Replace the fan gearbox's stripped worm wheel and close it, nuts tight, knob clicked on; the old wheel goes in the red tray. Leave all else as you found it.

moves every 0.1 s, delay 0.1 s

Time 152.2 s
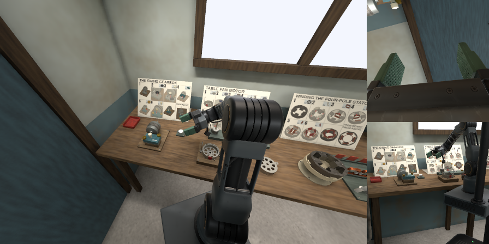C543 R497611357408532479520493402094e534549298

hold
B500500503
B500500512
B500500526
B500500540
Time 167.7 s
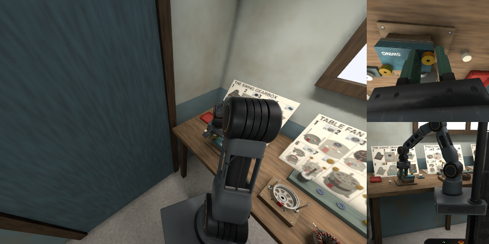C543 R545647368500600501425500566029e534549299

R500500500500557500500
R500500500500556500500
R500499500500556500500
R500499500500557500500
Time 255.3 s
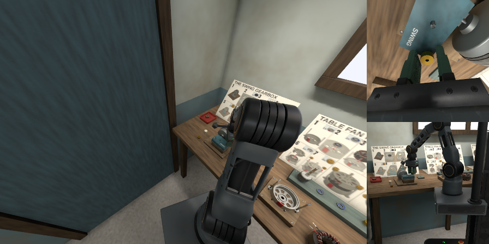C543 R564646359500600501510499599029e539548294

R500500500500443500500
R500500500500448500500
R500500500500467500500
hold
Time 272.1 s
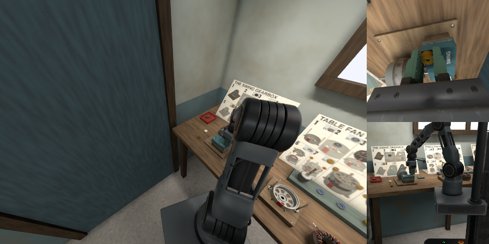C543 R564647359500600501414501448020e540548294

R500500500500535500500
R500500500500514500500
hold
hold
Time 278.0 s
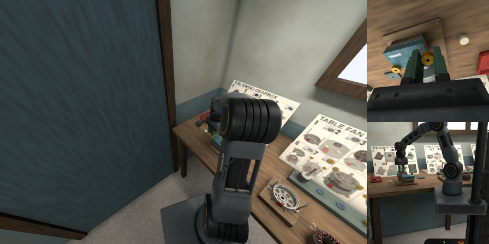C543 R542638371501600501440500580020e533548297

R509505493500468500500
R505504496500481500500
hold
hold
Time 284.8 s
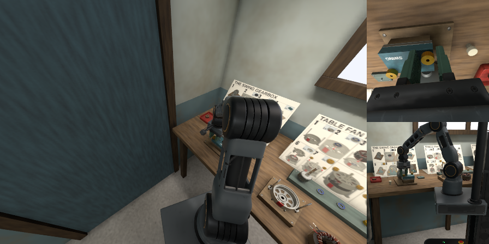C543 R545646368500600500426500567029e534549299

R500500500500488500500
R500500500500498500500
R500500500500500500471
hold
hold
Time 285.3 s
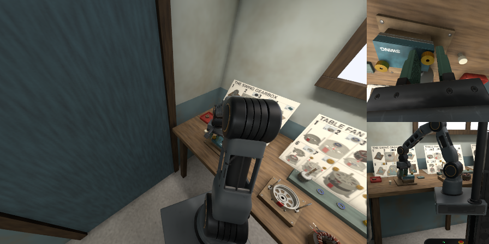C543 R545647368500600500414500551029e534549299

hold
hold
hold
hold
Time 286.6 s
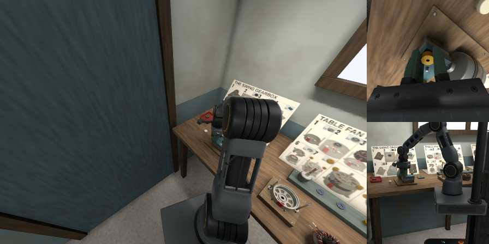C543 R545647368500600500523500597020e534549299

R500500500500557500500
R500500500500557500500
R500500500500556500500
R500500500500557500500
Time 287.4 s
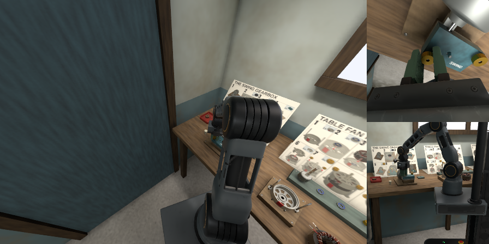C543 R545647368500600501595500469020e534549299

R500500500500557500500
R500500500500557500500
R500500500500556500500
R500500500500556500500
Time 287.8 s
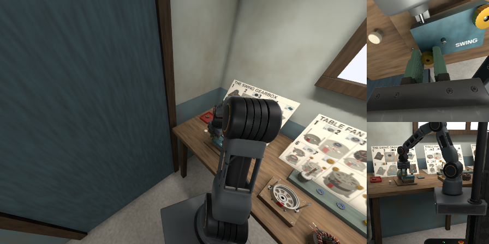C543 R545647368500600501540501408020e534549299

R500500500500557500500
R500500500500557500500
R500500500500556500500
R500500500500556500500
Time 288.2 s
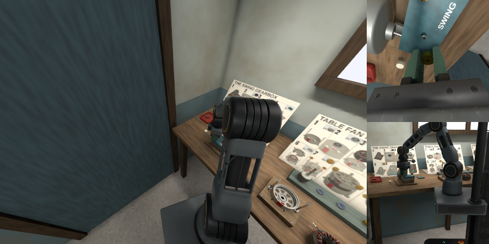C543 R545647368500600501460501409020e534549299

R500500500500557500500
R500500500500553500510
R500500500500533500509
R500500500500513500500
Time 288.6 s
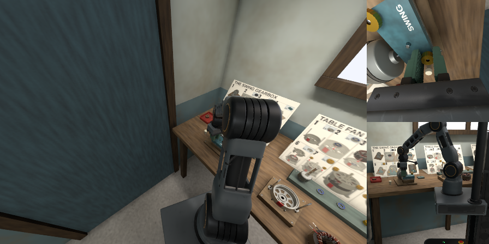C543 R545647368501600500407501463020e534549299

hold
hold
hold
R500500500500496500500
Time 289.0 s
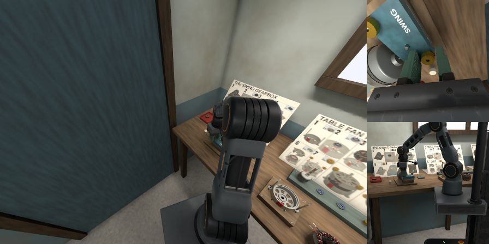C543 R545647368501600500405501467029e534549299

R500500500500476500500
R500500500500456500500
R500500500500445500500
R500499500500443500500
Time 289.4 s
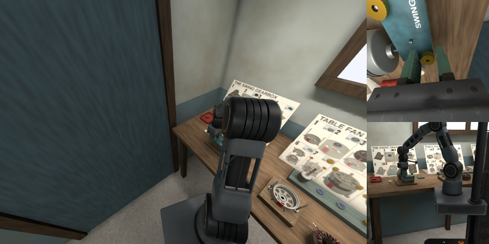C543 R545647368501600501421501439029e534549299

R500499500500444500500
R500500500500444500500
R500500500500443500500
R500500500500443500500
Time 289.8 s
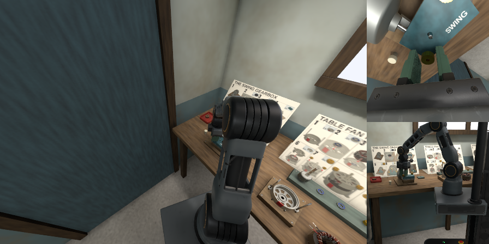C543 R545647368501600501503501400029e534549299

R500500500500443500500
R500500500500444500500
R500500500499444500500
R500500500500443500500
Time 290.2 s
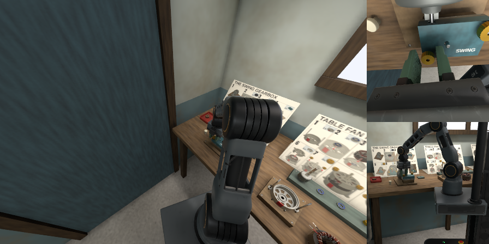C543 R545647368500600501576500435029e534549299

R500500501500443500500
R500500500500444500500
R500500500500444500500
R500500500500443500500
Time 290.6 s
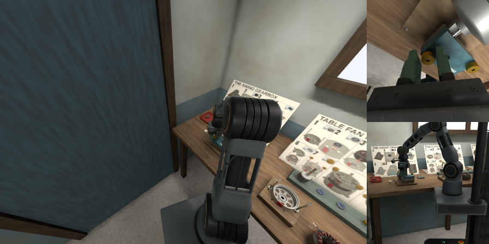C543 R545647368500600501600500502029e534549299

R500500500500443499500
R500500500500444499500
R500500500500444500500
R500500500500443500500
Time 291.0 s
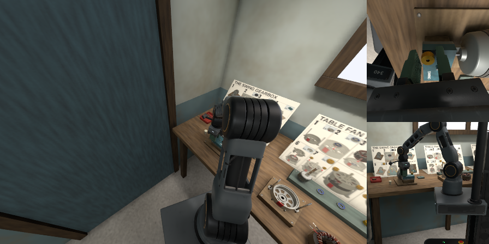C543 R545647368501600501566499575029e534549299

R500500500500443500500
R500500500500444500500
R500500500500444500500
R500500500500443500500
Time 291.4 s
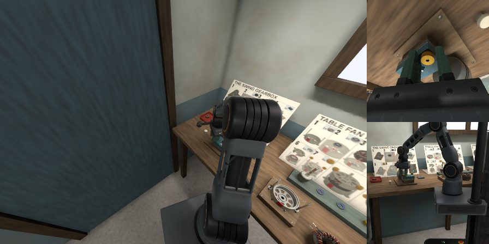C543 R545647368500600501479499598029e534549299

R500500500500443500500
R500500500500447500500
R500500500500467500500
R500500500500488500500
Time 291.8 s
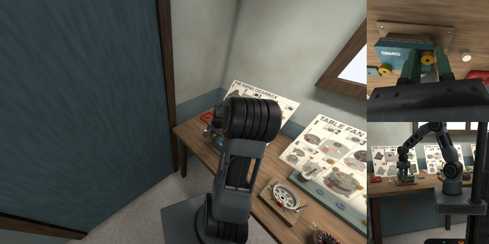C543 R545647368500600501416500555029e534549299

hold
R500500500500500500471
hold
hold
hold
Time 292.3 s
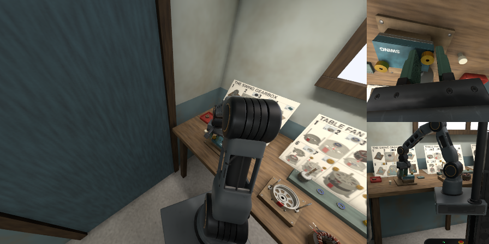C543 R545647368500600501414500551026e534549299

hold
hold
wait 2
R500500500500523500500
R500500500500546500500
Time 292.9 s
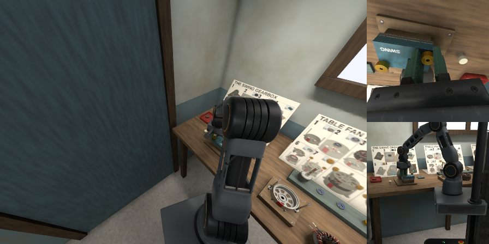C543 R545647368500600501414500551020e534549299

R500500500500556500500
R500500500500556500500
R500500500500556500500
R500500500500557500500
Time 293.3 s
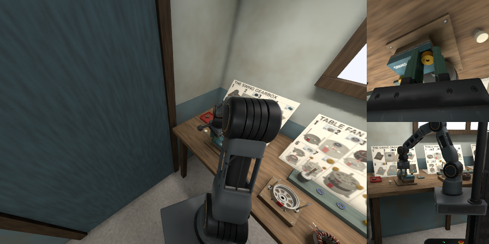C543 R545647368500600501471500596020e534549299

R500500500500557500500
R500500500500557500500
R500500500500556500500
R500500500500556500500
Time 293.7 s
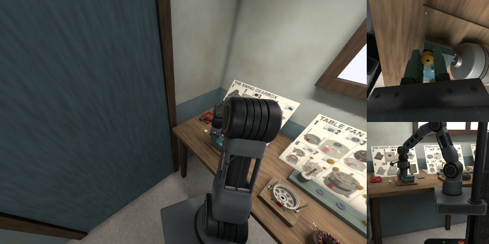C543 R545647368500600501551499586020e534549299

R500500501500557500500
R500500501500557500500
R500500501500557500500
R500500501500556500500
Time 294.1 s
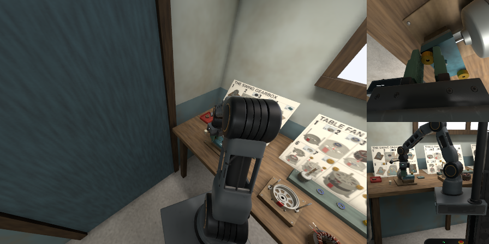C543 R545647368500600501598500520020e534549299

R500500501500556500500
R500500501500557500500
R500500501500557500500
R500500500500556500500
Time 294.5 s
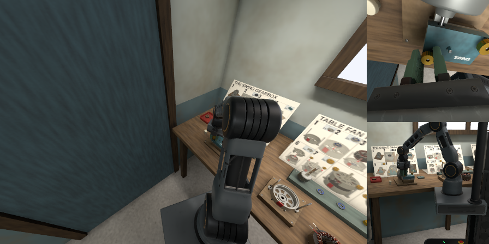C543 R545647368500600500581500441020e534549299

R500500500500556500500
R500500500500557500500
R500500500500557500500
R500500500500557500500
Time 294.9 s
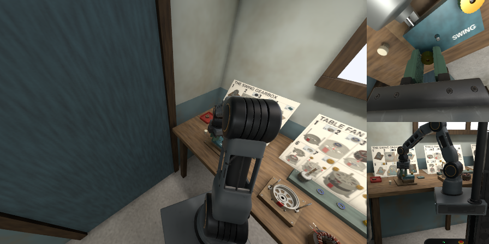C543 R545647368500600501511501401020e534549299

R500500500500556500500
R500500500500557500500
R500500500500557500500
R500500500500553500510
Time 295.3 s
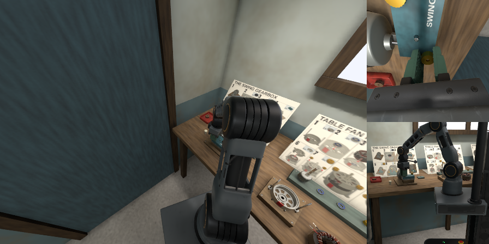C543 R545647368500600501433501425020e534549299

R500500500500533500509
R500500500500512500500
hold
hold
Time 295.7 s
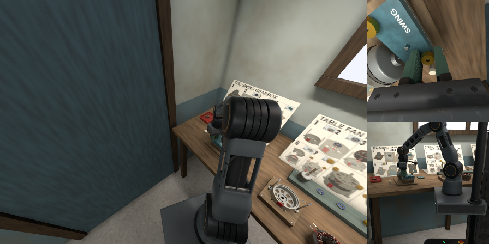C543 R545647368500600501406500467024e534549299

hold
R500500500500496500500
R500500500500477500500
R500500500500456500500
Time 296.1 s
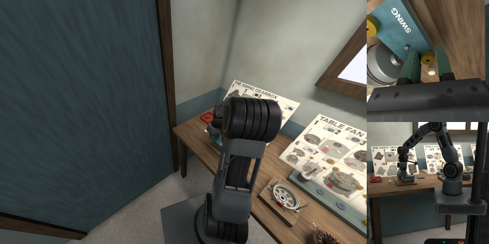C543 R545647368500600501408500461029e534549299

R500500500500446500500
R500500500500444500500
R500500500500443500500
R500500500500443500500
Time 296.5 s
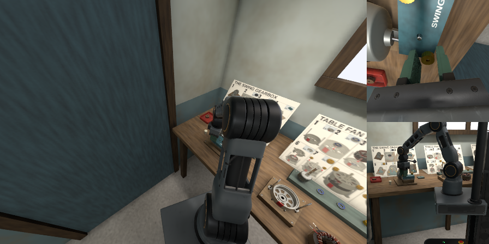C543 R545647368500600501462501407029e534549299

R500499500500444500500
R500499500500444500500
R500500500500443500500
R500500500500443500500
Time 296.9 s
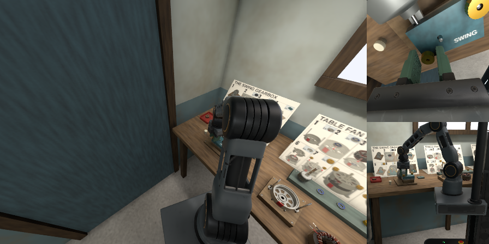C543 R545647368500600501543501410029e534549299

R500500500500444500500
R500500500500444500500
R500500500500444500500
R500500500500443499500
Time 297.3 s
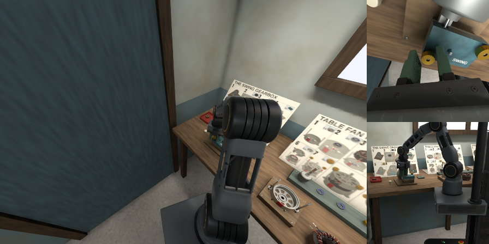C543 R545647368500600501596500471029e534549299

R500500500500443499500
R500500500500443500500
R500500500500444500500
R500500500500444500500
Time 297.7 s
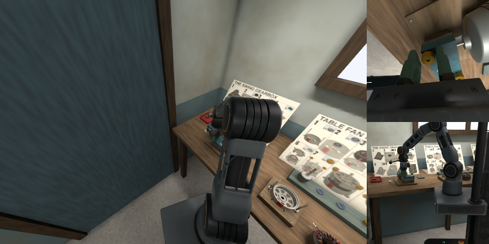C543 R545647368500600501591499542029e534549299

R500500500499443500500
R500500500499443500500
R500500500500444500500
R500500500500448500500
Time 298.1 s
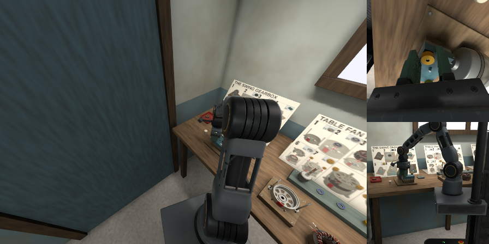C543 R545647368500600500520500598029e534549299

R500500500500466500500
hold
R500500500
R500500500500500500471
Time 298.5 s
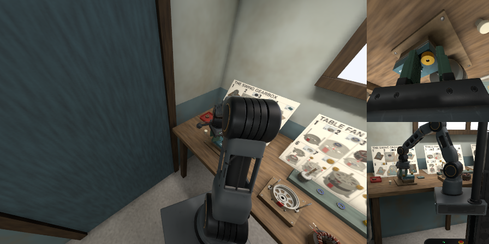C543 R545647368500600500480500598029e534549299

hold
hold
hold
hold
hold
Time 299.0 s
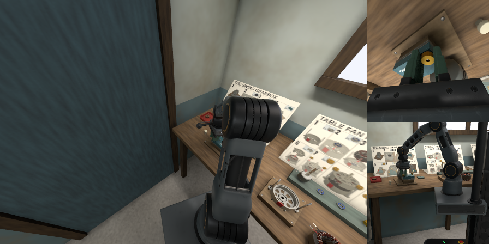C543 R545647368500600500480500598021e534549299

R500500500500504500500
R500500500500523500500
R500500500501544500500
R500500500501554500500
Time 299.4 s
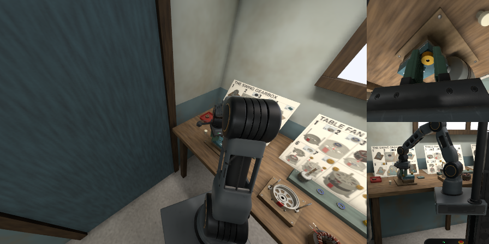C543 R545647368500600500502500600021e534549299

R500500500500556500500
R500500500500557500500
R500500500500557500500
R500500500500557500500
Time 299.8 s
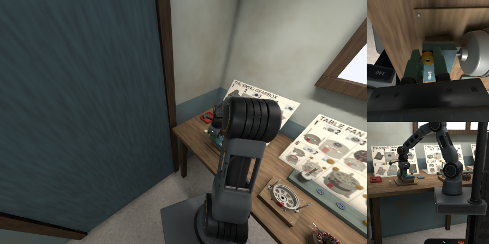C543 R545647368500600500575500566021e534549299

R500500500500556500500
R500500500500556500500
R500500500500557500500
R500500500500557500500
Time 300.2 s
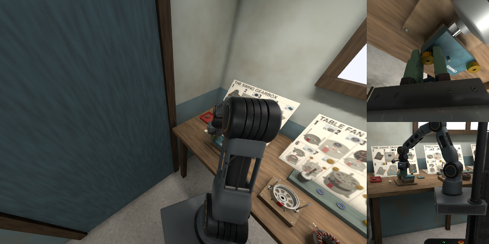C543 R545647368500600501599500489021e534549299

R500500500500557500500
R500500500500556500500
R500500500500556500500
R500500500500557500500
